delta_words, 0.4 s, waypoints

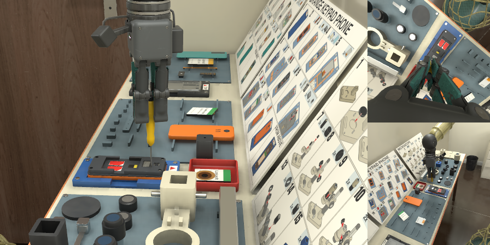R -54 276 701, -2 100 0, -23 -1 97, 6. Base. Camera 404, 0 39 92, 100 0 0

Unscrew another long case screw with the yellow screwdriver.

R left 13 up 2 away 1 tipnear 1 cw 46 close 6 B500500500
